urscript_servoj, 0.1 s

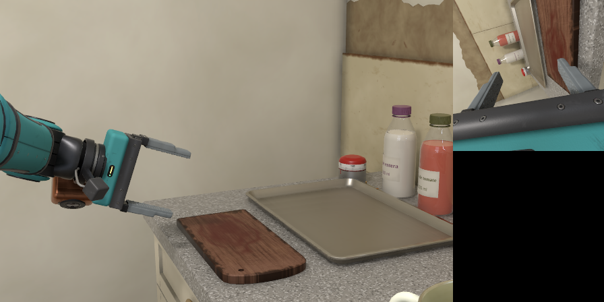R joints -79 -19 125 -73 75 12, 342 383 126, 94 0 -34, -34 0 -94, 90. Camera 124 -503 387, 32 92 -23, 94 -34 -2
servoj([-1.3864, -0.3326, 2.1780, -1.2724, 1.3124, 0.2031])
rq_move(47)

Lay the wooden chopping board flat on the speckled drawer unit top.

halt
